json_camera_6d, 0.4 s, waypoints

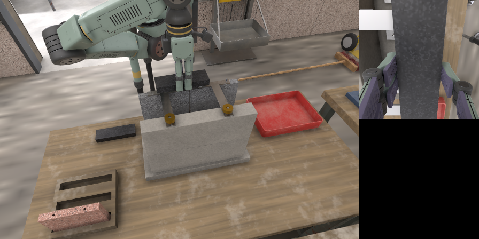R 6 -123 649, 4 66 75, -19 -74 65, 51. Base. Camera 711, -4 -66 -75
{"arm": {"position": [0.006, -0.123, 0.649], "rotation": [-0.981, 0.170, -0.092, -0.188, -0.735, 0.651], "gripper": 0.051}, "base": [0.000, 0.000, 0.000]}

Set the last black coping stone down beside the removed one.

{"arm": {"position": [-0.139, -0.097, 0.629], "rotation": [-0.981, 0.166, -0.097, -0.188, -0.735, 0.651], "gripper": 0.042}, "base": [0.000, 0.000, 0.000]}
